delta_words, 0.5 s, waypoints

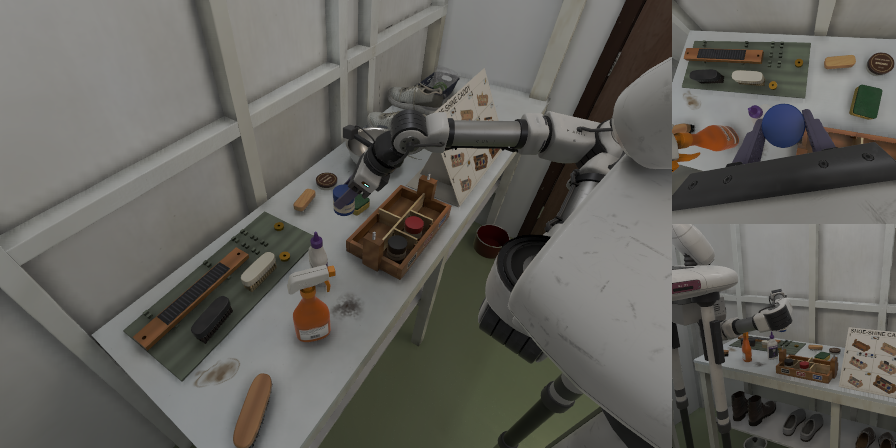R 4 553 655, -55 82 16, 28 0 96, 50. Base. Camera 795, -2 70 71, 100 3 0

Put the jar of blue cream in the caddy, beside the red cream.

R right 166 down 24 away 105 cw 23 close 10 B500500500
